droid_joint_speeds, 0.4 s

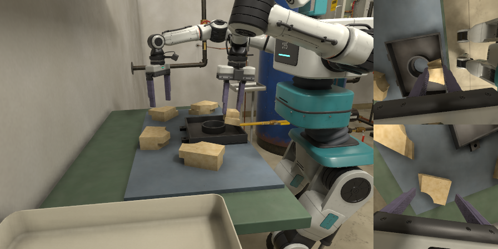R joints 108 19 -122 51 119 -82 53, 615 -216 94, 0 0 -100, 46 89 0, 119. L joints 109 12 -98 116 100 -80 16, 329 -8 94, 10 1 -100, -99 -7 -10, 40. Torso joints 342. Base. Camera 493 883 356, 1 -94 -33, -100 1 -4

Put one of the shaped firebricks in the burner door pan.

[0.00, 0.00, 0.00, 0.00, 0.00, 0.00, 0.00, 0.07, -0.03, -0.01, -0.03, 0.02, -0.04, 0.02, 0.04, 0.76, 0.000, 0.000, 0.000, 0.000]
